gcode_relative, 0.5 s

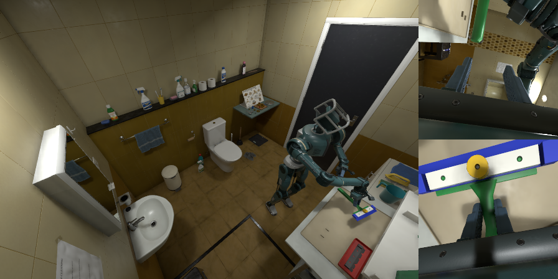R 535 -8 126, 34 -4 -94, -5 -100 3, 20. L 332 74 158, 47 -88 -2, 1 -2 100, 52. Base. Camera 660 -1207 1374, -71 25 -66, 39 92 -7

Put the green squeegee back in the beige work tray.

T1 G91 G1 X47.4 Y28.5 Z-61.2 A0.9 B-0.6 C12.7 S0.3
T2 G91 G1 X-16.5 Y16.7 Z0.1
